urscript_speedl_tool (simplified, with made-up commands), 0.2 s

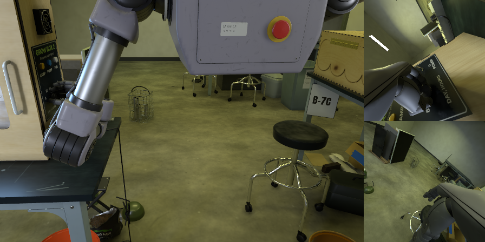R 437 157 1146, 0 100 0, -13 0 99, 96, tips 15 -12 123, 26 105 124, 5 106 125, -16 106 122, -40 102 103. L -465 316 936, -100 0 -4, 4 15 -99, 21, tips 16 -28 124, 22 -65 125, 5 -62 125, -12 -59 122, -31 -60 109. Base. Camera 526, 0 40 92, 100 -1 0

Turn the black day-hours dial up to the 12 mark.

right: speedl(in_tool([0.000, 0.000, 0.000, 0.00, 0.00, 0.00]), a=5)
right: rq_move(0)
right: set_thumb([0.000, 0.000, 0.000])
right: set_index([0.000, 0.000, 0.000])
right: set_middle([0.000, 0.000, 0.000])
right: set_ring([0.000, 0.000, 0.000])
right: set_little([0.000, 0.000, 0.000])
left: speedl(in_tool([-0.001, -0.002, 0.005, 0.01, -0.01, 0.03]), a=5)
left: rq_move(237)
left: set_thumb([-0.024, 0.131, 0.070])
left: set_index([0.010, -0.083, 0.036])
left: set_middle([0.000, -0.036, 0.016])
left: set_ring([0.000, 0.000, 0.000])
left: set_little([0.000, 0.000, 0.000])
set_base([0.000, 0.000, 0.00])
